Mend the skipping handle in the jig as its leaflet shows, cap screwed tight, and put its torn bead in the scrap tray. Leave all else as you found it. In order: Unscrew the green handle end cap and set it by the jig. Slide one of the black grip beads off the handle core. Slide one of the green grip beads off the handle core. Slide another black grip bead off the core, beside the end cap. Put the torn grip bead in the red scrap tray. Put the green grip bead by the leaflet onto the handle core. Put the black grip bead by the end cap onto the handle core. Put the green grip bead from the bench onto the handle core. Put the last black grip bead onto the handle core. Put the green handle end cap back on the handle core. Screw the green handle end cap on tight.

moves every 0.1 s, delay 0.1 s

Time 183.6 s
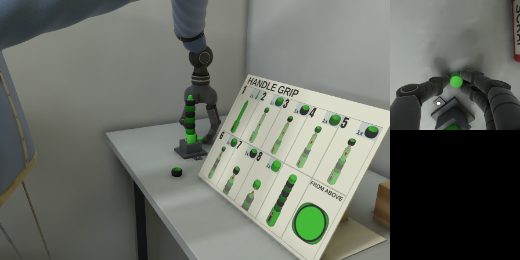C518 R503598539500600500594500467018t500479677i515519679m485520679e494469438

Rt500507498i500495498m500495498
R500497500t500514494i500489495m500490496
R500484499t500520492i500486494m500486495
R499470498500499500500
R497459495500497500500i500486495m500486495
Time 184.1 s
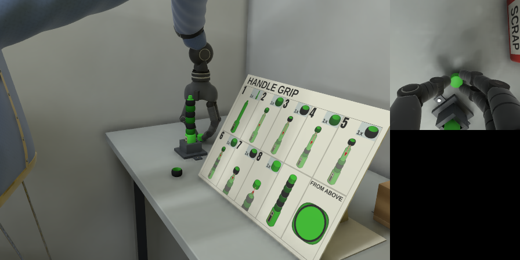C518 R504592539500600500595500468015t500481676i515517678m485519678e493465436

R495454492500496500500
R495451489500495500500
R496451488500495500500
R496451489500495501500
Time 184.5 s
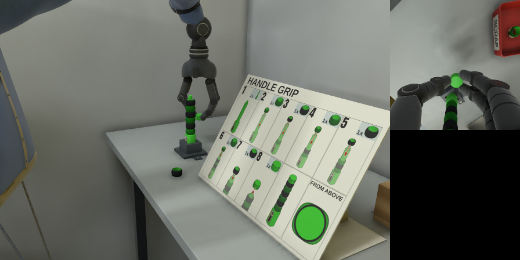C518 R502571534501600501597500474014t500481676i515517678m485519678e489451429

R496451489499494501500
R495451489499494500500
R494453488499494500500
R492460482499494501500
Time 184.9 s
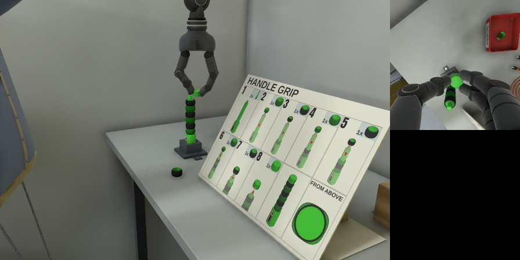C518 R500551529501600500599499483014t500481676i515517678m485519678e483438423

R490470475500493501500
R489491470500494500500
R489509471499496500500
R492517481499497501500
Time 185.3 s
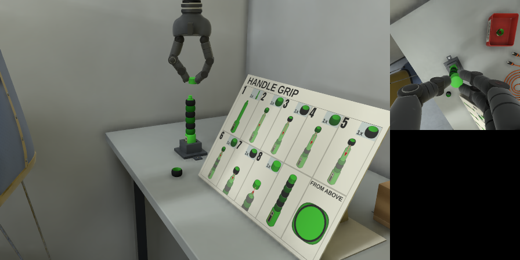C518 R495546518501600500600499491014t500481676i515517678m485519678e483432411

R496515492
R497509499
hold
hold
